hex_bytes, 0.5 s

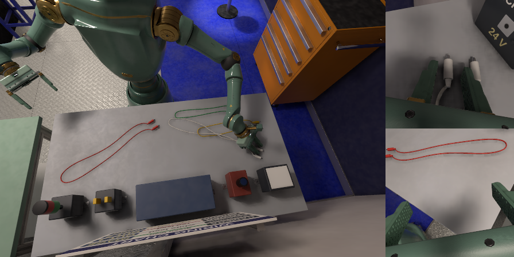R -610 668 415, 63 57 -53, -64 0 -77, 110. L 356 825 250, 71 57 -42, -50 -1 -87, 33. Base. Camera 840, 4 92 39, 100 -4 0

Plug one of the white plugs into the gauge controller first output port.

80080080080080080000082C8017E980680C806FFF800800800
